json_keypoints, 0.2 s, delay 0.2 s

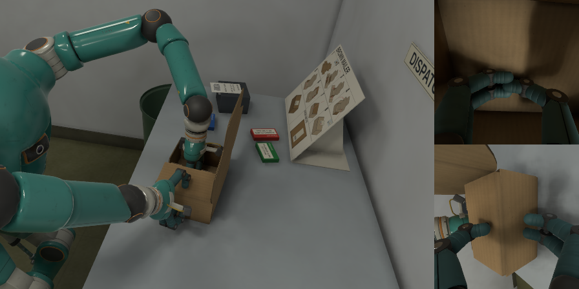R 536 -66 870, 42 73 -55, -10 -56 -82, 45, tips 0 -31 129, 12 31 130, -12 30 131. L 543 91 797, 1 -1 -100, -17 -99 1, 0, tips 0 4 125, 12 0 126, -12 0 126. Base. Camera 579 -760 1537, 2 81 -58, 99 6 12
{"right": {"points": [485.9, -152.6, 935.6, 539.1, -47.4, 896.3, 532.5, -83.7, 843.2], "thumb": [0.0, -31.2, 128.8], "index": [11.5, 30.8, 130.5], "middle": [-11.5, 30.3, 130.7]}, "left": {"points": [541.6, 92.5, 917.4, 541.1, 81.1, 797.5, 544.5, 100.8, 797.3], "thumb": [0.0, 3.5, 124.8], "index": [11.5, 0.2, 126.0], "middle": [-11.5, 0.3, 125.7]}, "base": [0.0, 0.0, 0.000]}

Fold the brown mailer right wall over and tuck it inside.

{"right": {"points": [491.3, -135.2, 940.9, 543.7, -36.1, 887.3, 535.8, -79.3, 839.2], "thumb": [0.0, -31.6, 129.7], "index": [11.5, 31.4, 130.7], "middle": [-11.5, 30.2, 130.0]}, "left": {"points": [541.3, 93.2, 906.4, 539.7, 81.6, 786.6, 543.1, 101.5, 786.3], "thumb": [0.0, -4.7, 119.9], "index": [11.5, 6.4, 123.9], "middle": [-11.5, 7.1, 123.6]}, "base": [-0.1, 0.0, 0.000]}
